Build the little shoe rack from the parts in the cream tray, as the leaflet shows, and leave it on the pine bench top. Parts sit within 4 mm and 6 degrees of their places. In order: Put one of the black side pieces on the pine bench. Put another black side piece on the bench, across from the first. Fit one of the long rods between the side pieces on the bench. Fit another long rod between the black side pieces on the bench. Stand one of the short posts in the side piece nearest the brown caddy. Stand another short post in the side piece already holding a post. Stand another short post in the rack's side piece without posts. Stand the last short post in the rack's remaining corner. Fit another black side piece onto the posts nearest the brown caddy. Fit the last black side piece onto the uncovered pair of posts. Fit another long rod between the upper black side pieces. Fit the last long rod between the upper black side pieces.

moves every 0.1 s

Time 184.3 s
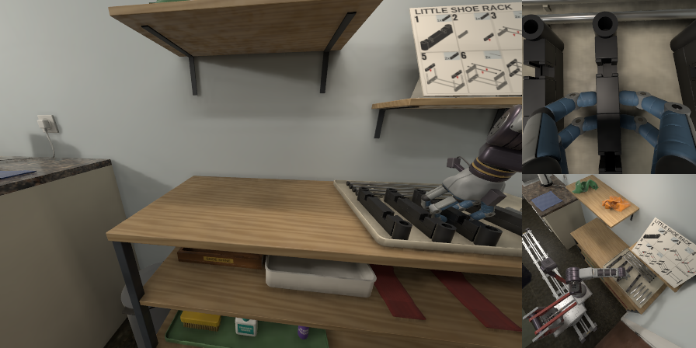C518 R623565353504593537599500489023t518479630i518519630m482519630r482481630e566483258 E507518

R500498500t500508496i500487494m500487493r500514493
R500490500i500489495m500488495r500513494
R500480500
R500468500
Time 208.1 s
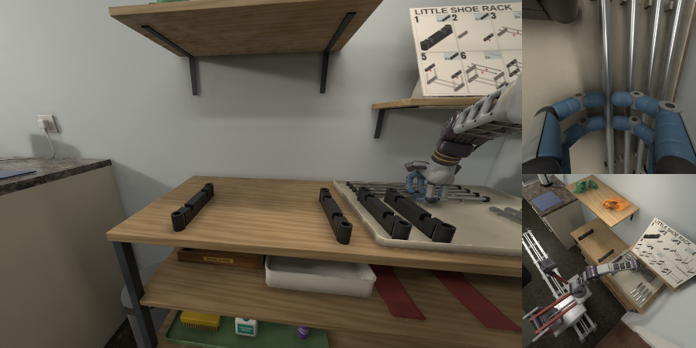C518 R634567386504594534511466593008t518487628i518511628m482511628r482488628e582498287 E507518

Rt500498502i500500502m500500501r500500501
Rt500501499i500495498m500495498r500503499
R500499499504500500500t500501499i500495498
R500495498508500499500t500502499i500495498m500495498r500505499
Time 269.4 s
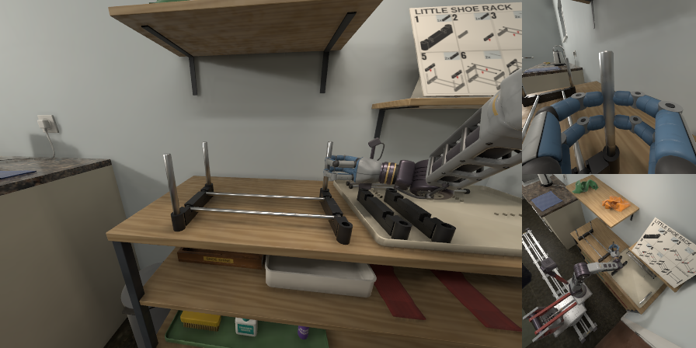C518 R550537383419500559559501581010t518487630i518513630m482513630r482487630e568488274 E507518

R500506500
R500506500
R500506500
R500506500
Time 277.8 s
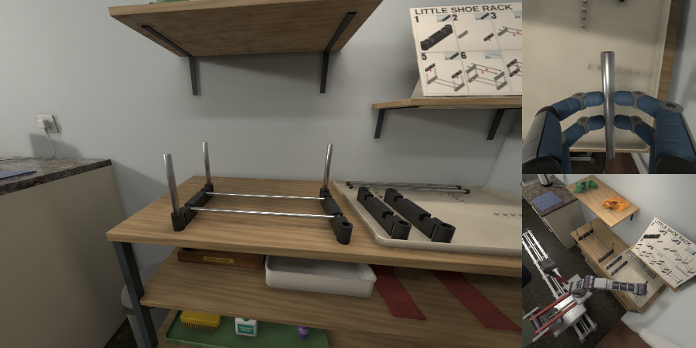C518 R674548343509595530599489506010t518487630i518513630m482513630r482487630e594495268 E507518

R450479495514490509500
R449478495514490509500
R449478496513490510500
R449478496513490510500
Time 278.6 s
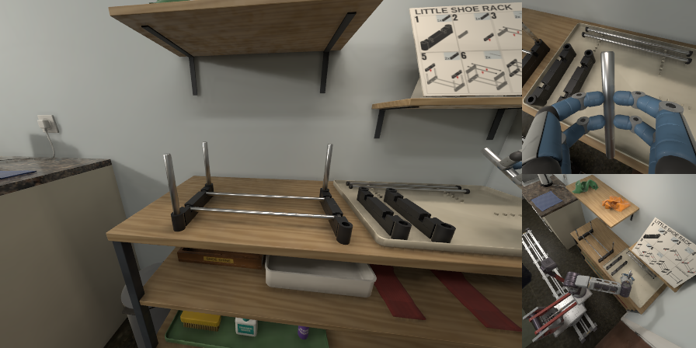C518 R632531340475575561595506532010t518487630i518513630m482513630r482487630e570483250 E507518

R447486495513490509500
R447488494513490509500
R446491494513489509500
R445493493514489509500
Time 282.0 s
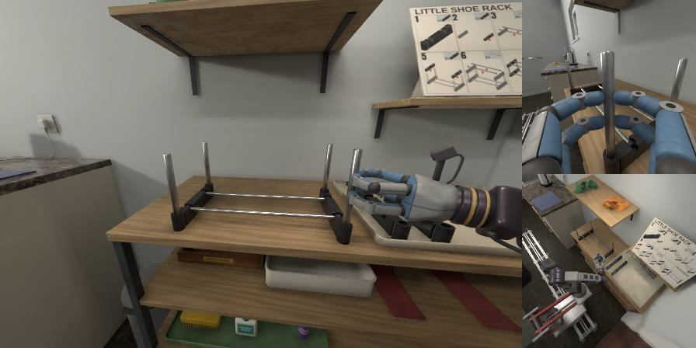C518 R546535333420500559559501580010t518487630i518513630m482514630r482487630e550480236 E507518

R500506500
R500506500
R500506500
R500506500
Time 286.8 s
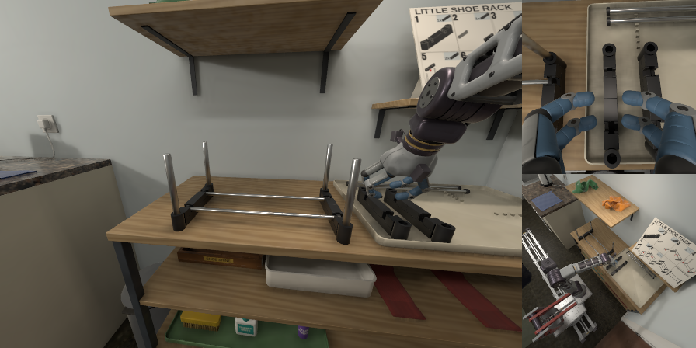C518 R580550354505587549599501489034t518475630i518525631m482525631r482475630e550480235 E507518

R501514506
R500506502500500500500
R500500500
hold
hold
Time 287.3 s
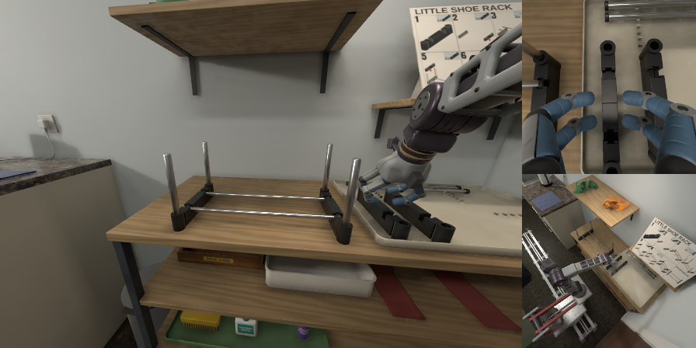C518 R581553356505587548599500489034t518475630i518525631m482525631r482475630e551480238 E507518

R500507502498500500500
R500514503496500500500
R501520505496500501500
R501519504497500501500
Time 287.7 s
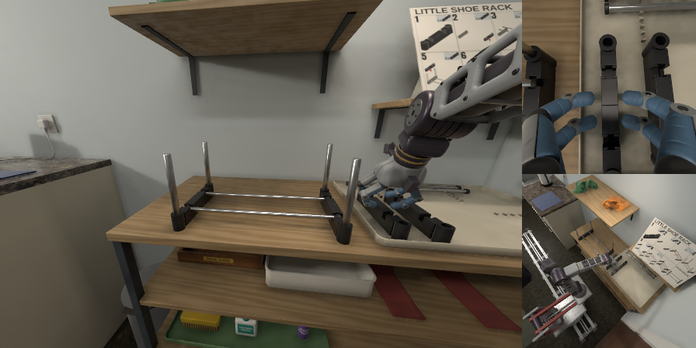C518 R581558357505589545599500489034t518475630i518525631m482525631r482475630e552480241 E507518

R501518503
R500514502
R500508501
hold
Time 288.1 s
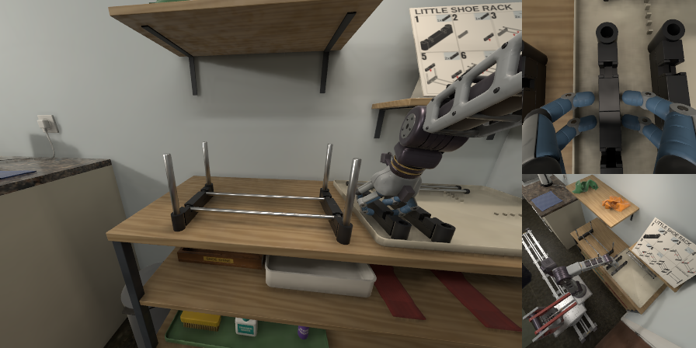C518 R581563357505590544599500489034t518475630i518525631m482525631r482475630e553481244 E507518

hold
Rt500502500i500498500m500498500r500501500
Rt500506500i500495500m500495500r500505500
Ri500495500
Ri500495500m500495500r500505500
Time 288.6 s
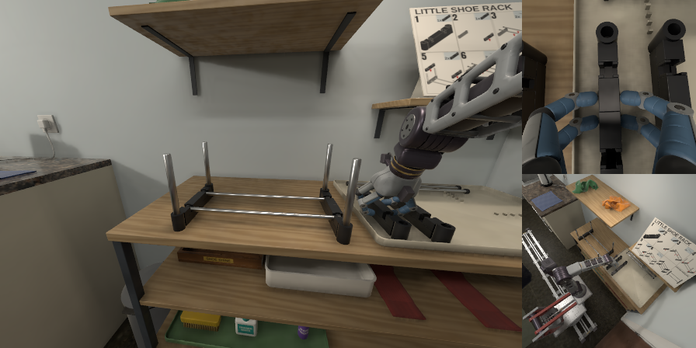C518 R581564358505590544599500489026t518479630i518521631m482522631r482478630e553481244 E507518

Rt500502500i500495500m500495500r500505500
Rt500499500i500497499m500498499r500502500
Rt500502498i500493496m500493496r500507497
R500501500t500506496i500488493m500488493r500512494
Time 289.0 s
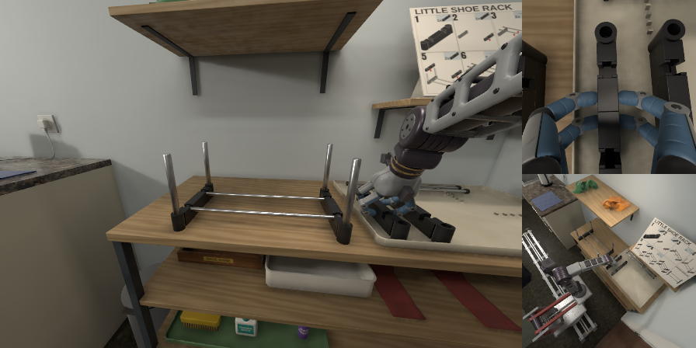C518 R581564358505590544599500489023t518479630i518519630m482519630r482481630e553481244 E507518

R500499500t500508496i500487493m500487493r500513493
R500490500
R500479500i500489495m500488495
R500467500
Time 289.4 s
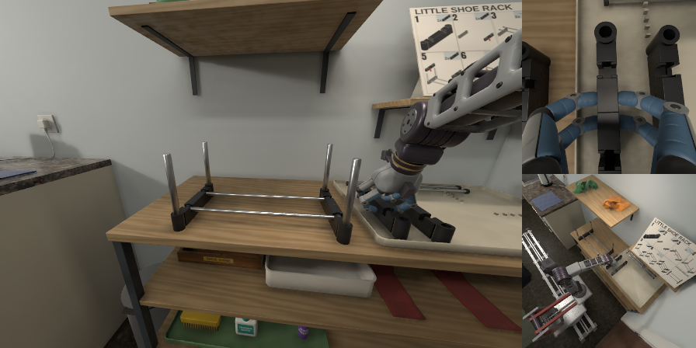C518 R581560358505590544599500489021t518481629i518518629m482518629r482481629e552480243 E507518

R499457500
R495449499
R492445498
R489443497
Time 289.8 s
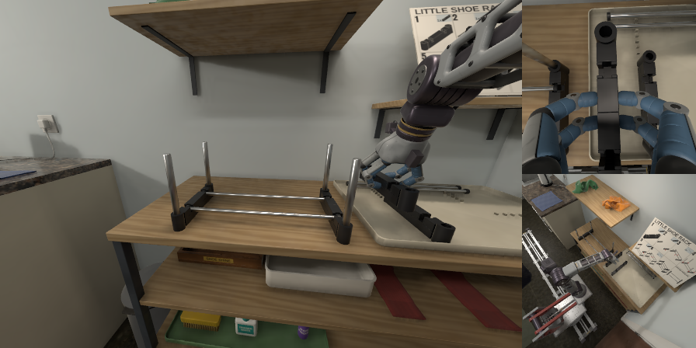C518 R579541357505590544599500489021t518481629i518518630m482518630r482481630e551480240 E507518

R488442497
R486443497
R483446498
R472455500
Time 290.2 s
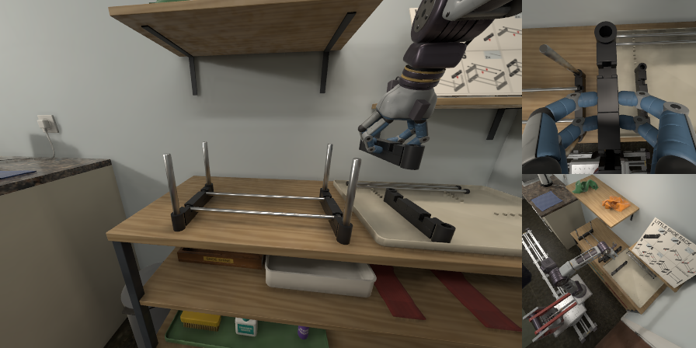C518 R573518355505590544599500489021t518481629i518518630m482518630r482481630e551480239 E507518

R460466503
R448481505
R443491507
R441498507
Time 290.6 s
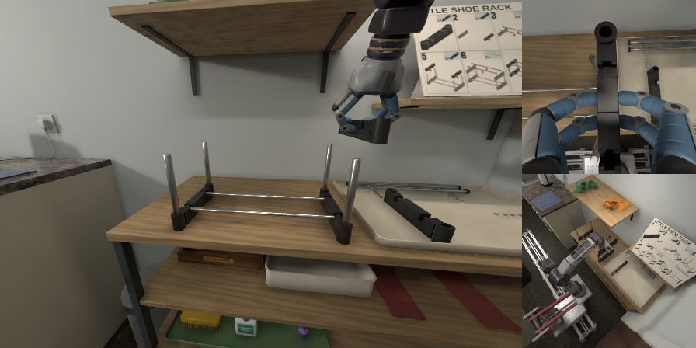C518 R555509357505590544599500489021t518481629i518518630m482518630r482481630e551480240 E507518

R441500507
R441500507
R442501508
R442501507
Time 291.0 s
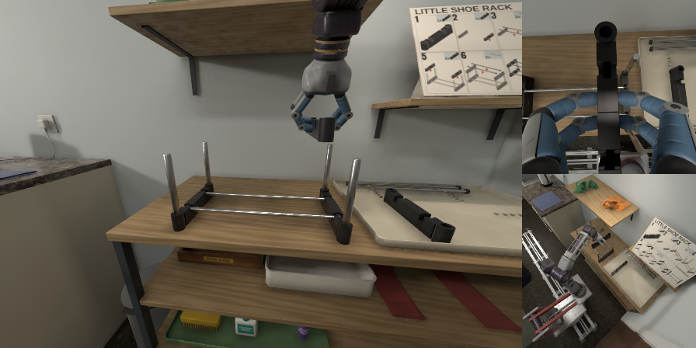C518 R531509359505590543599500489021t518481629i518518630m482518630r482481629e549481245 E507518

R442502507
R441501506
R441502507500499500500
R441501507
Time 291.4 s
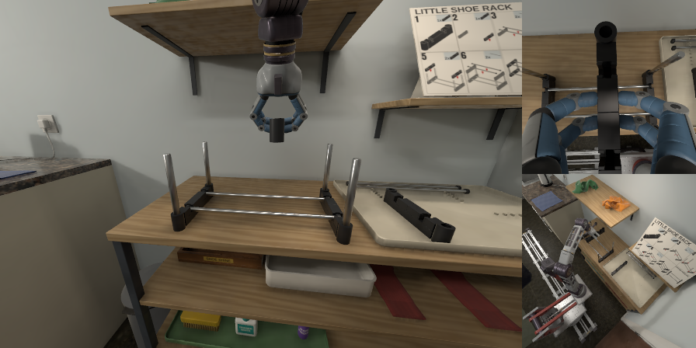C518 R511509361505590543599500489021t518481629i518518630m482518630r482481629e543482254 E507518

R442502507
R442501507
R443501507
R446502506
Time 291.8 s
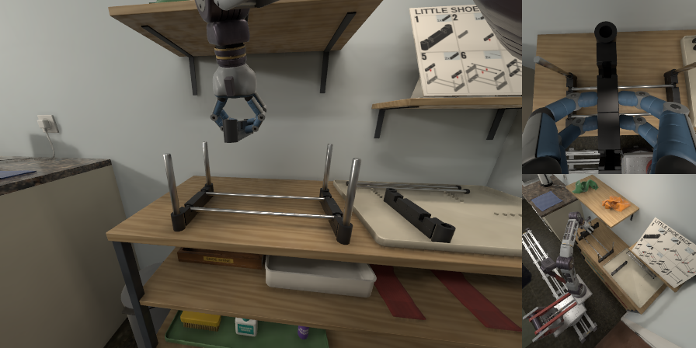C518 R485509364505590543599500489021t518481629i518518630m482518630r482481629e531486265 E507518

R450501506
R456501505
R461501505
R469501503
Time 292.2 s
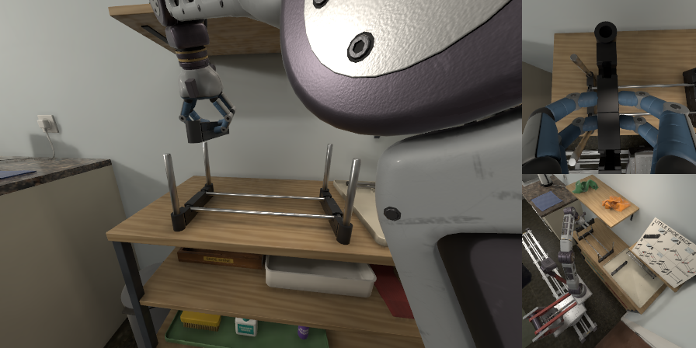C518 R467510366505590543599500489021t518481629i518518630m482518630r482481629e519492274 E507518

R475501503
R486500502
hold
hold
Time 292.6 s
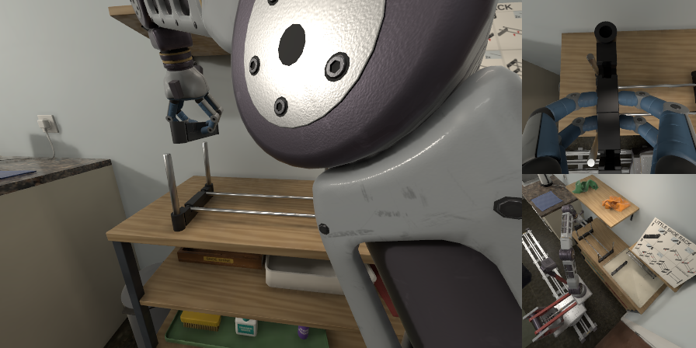C518 R460510367505590543599500489021t518481629i518518630m482518630r482481629e513496278 E507518

hold
R493502501
R486504501
R481506502
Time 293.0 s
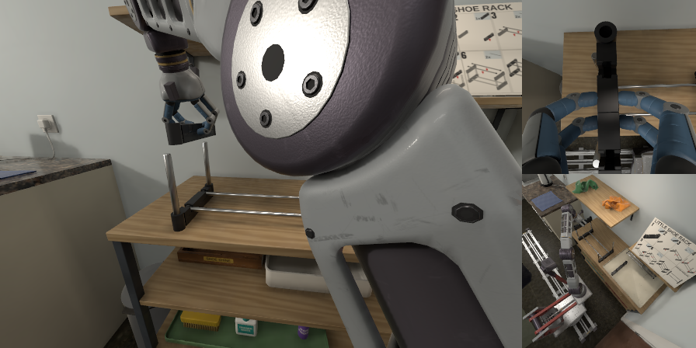C518 R456511367505590543599500489021t518481629i518518630m482518630r482481629e512497279 E507518

R482505502
R485508503
R490508501
hold
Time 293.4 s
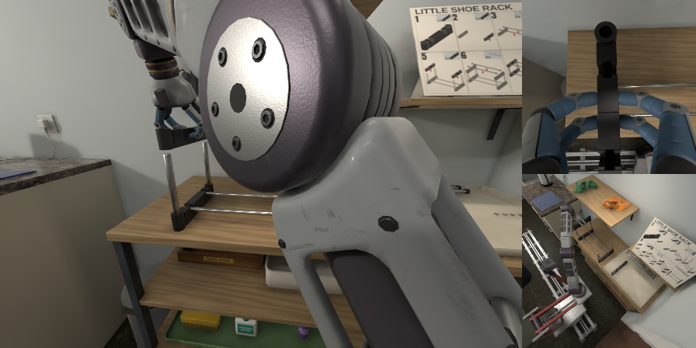C518 R451514368505590543599500489021t518481629i518518630m482518630r482481629e507500281 E507518

R499501500
R500500500r500513493
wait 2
R500500500
R500501500
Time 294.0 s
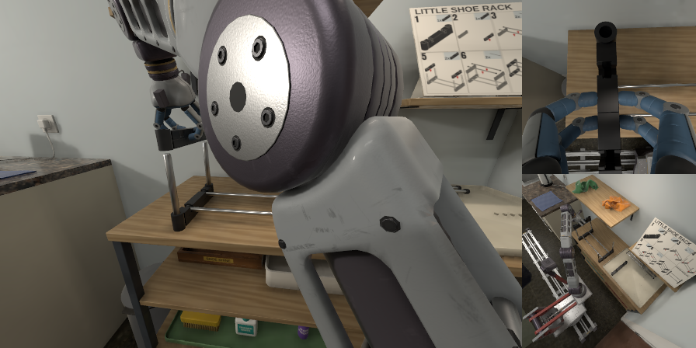C518 R451514368505590543599500489021t518481629i518518630m482518630r482481629e507500281 E507518

R500503500
R500505500
R500505500
R500505500
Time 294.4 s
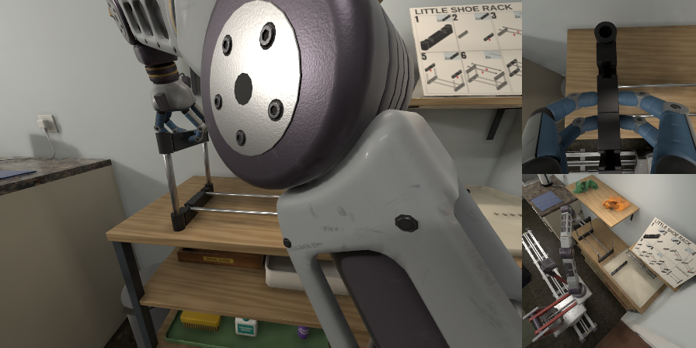C518 R451516368505590543599500489021t518481629i518518630m482518630r482481629e508499280 E507518

R500506500
R500506500
R500506500
R500505500
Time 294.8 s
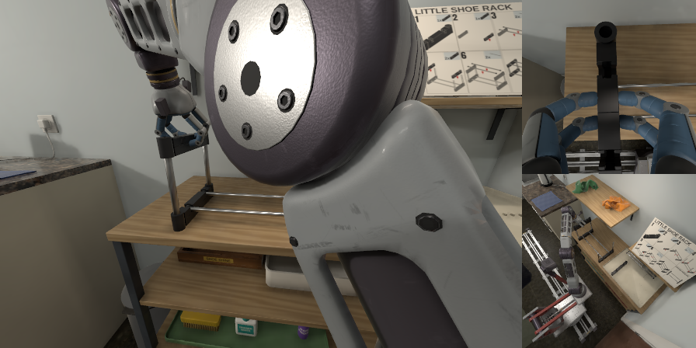C518 R451518368505590543599500489021t518481629i518518630m482518630r482481629e509499279 E507518

R500505500
R500505500
R500506500
R500506500
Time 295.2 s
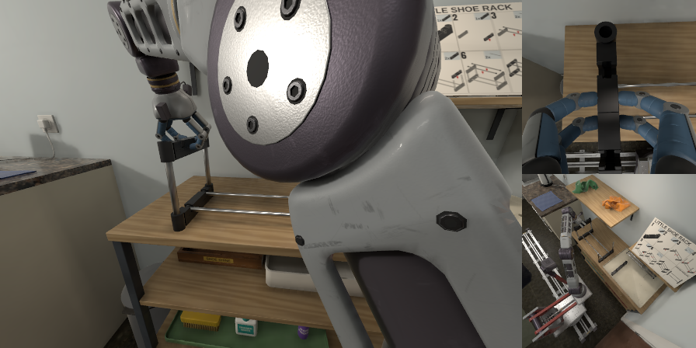C518 R451521368505590543599500489021t518481629i518518630m482518630r482481629e510498279 E507518

R500506500
R500505500
R500500500
hold
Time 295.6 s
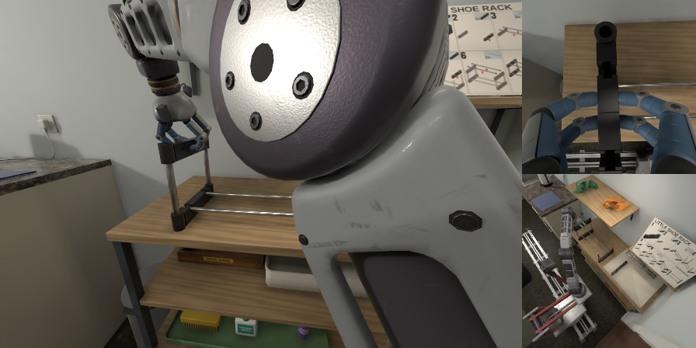C518 R451521368504590543599500489021t518481629i518518630m482518630r482482629e510497278 E507518

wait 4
Rt500505497i500491496m500490495r500511494
R500501500t500502499i500496499m500495499r500505498
Rt500499500i500499500m500499500r500500501
Ri500501500m500501500r500499500
Rt500499500
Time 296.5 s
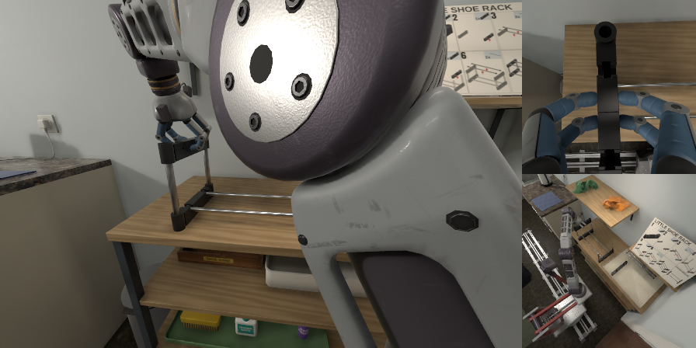C518 R451521368504590543599500489024t518479629i518519630m482520630r482480630e510497278 E507518

R500500499i500501500m500501500
R500492495t500498500i500502500m500502500r500498500
R499481491t500494500i500507500m500506500r500494500
R498469486t500495501m500506500r500494501
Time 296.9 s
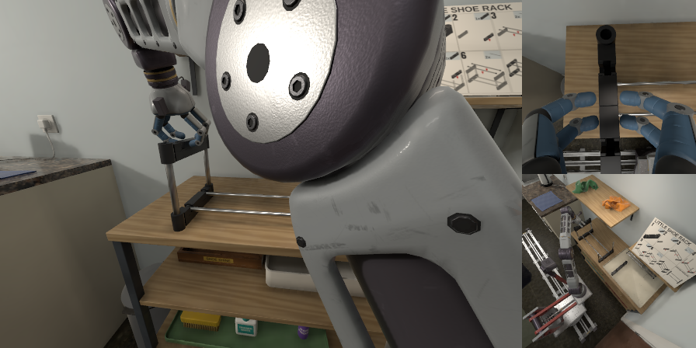C518 R451516366504590543599500489032t518475629i518523630m482523630r482476630e510497278 E507518

R501464483t500497501r500496501
R519470485501501500500
R539480491
R554490494
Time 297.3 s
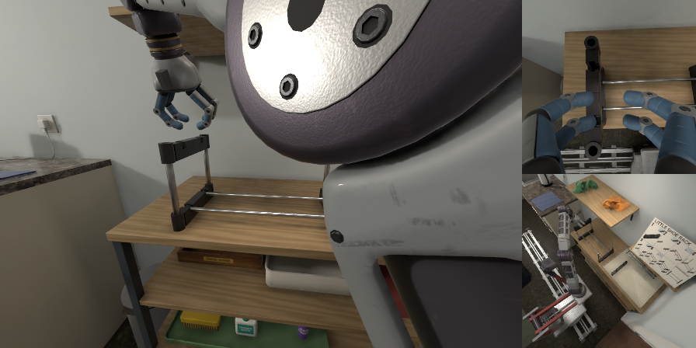C518 R461506361505590544599500489037t518474630i518526630m482526630r482474630e514494274 E507518

R557496495
R559499494
R559499494
R559499493501500499500
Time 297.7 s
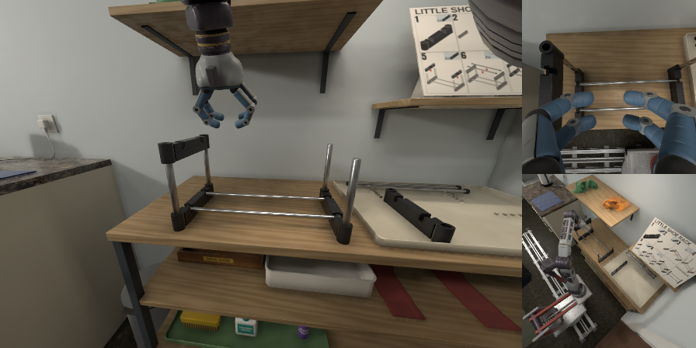C518 R484506359505590544599500489037t518474630i518526630m482526630r482474630e531485263 E507518

R558499492
R558500493
R558500494500500500500
R558499493
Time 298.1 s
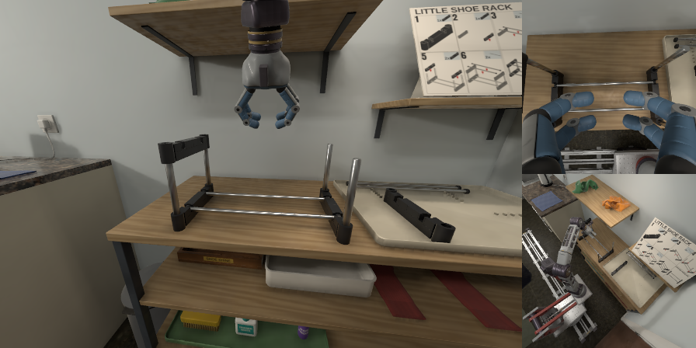C518 R507506356505589545599500489037t518474630i518526630m482526630r482474630e543481251 E507518

R559499493
R558499493
R559500493
R558500493501500499500
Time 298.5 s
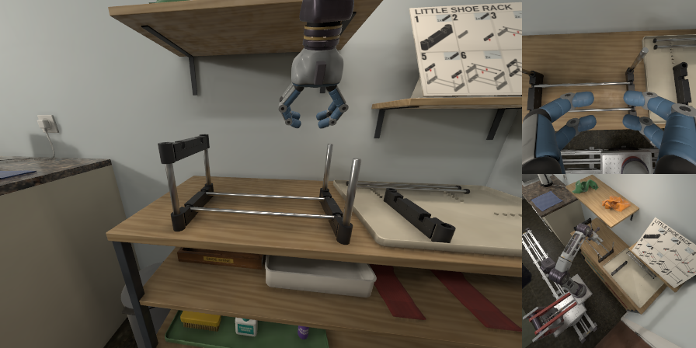C518 R531506354504589545599501489037t518474630i518526630m482526630r482474630e549480241 E507518

R558501493
R558504493
R558510494501501500500
R555518495
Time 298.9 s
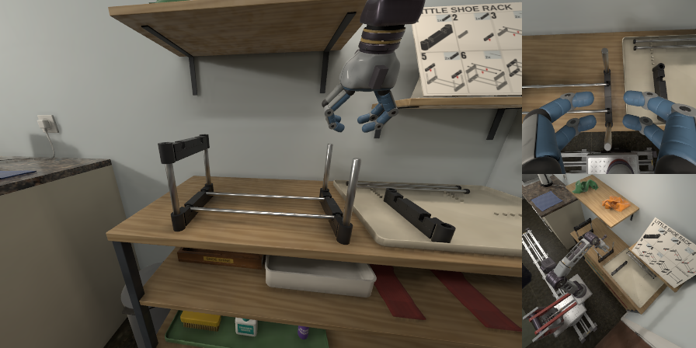C518 R554508351504588547599501489037t518474630i518526630m482526630r482474630e551480233 E507518

R553524495
R550530496
R547534496
R544537497
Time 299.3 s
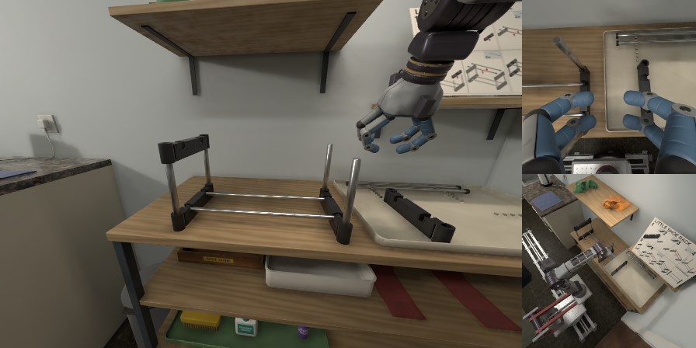C518 R573521350505588547599501489037t518474630i518526630m482526630r482474630e549480231 E507518

R544538497501500499500
R544539497
R543538497
R541537498
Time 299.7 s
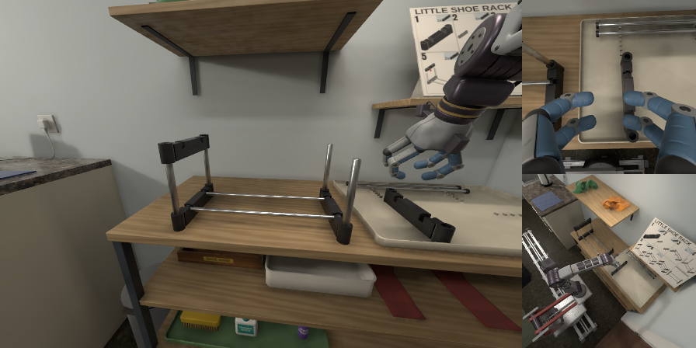C518 R590536349505588548599501489037t518474630i518526630m482526630r482474630e549480233 E507518

R537535498
R528533501
R519531505
R511527507
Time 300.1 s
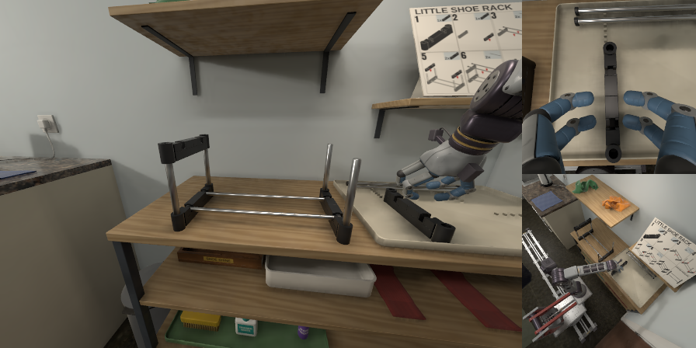C518 R601549351505588548599500489037t518474630i518526630m482526630r482474630e552480240 E507518

R506522508
R501513505
hold
hold
